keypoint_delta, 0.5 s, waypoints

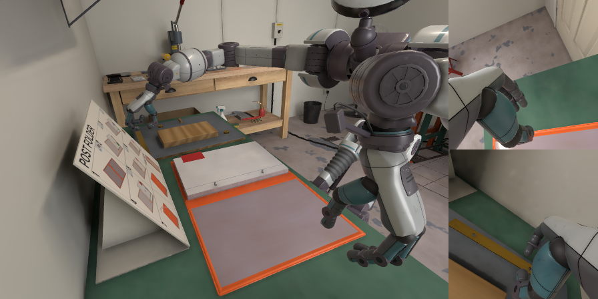R -377 380 963, -1 100 -1, -89 -1 -45, 17, tips 25 32 133, 25 84 135, 8 54 93. L 192 324 286, -32 90 30, -55 -44 71, 41, tips 22 -28 153, 30 -88 154, 6 -89 154. Base. Camera 434, -2 46 89, 100 5 0

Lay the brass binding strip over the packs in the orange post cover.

R499525446505500502497500498t500500500i499501500m500500500 L500501499502502497497498503t500500500i500500500m500500500 B500500500
